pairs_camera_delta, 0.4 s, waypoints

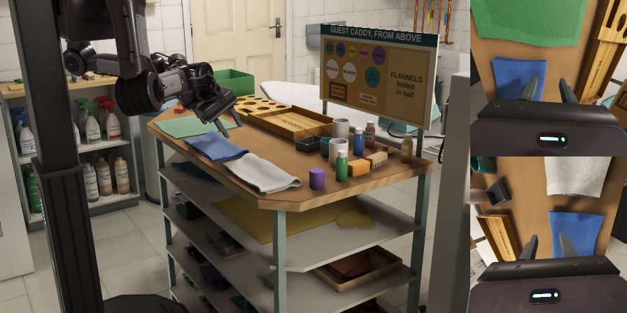R -9 -86 1538, 46 73 51, -75 63 -22, 44. L -87 -139 1691, 46 72 52, 74 -63 22, 44. Base. Camera 528, -4 -94 -34

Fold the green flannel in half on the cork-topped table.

R: position x=+103 y=-10 z=+57 rotation rx=-13.5 ry=-7.7 rz=+23.5 | L: position x=+94 y=-8 z=+54 rotation rx=-14.0 ry=-7.5 rz=+23.5 | base forward=+0 left=+0 turn_left=+0.0
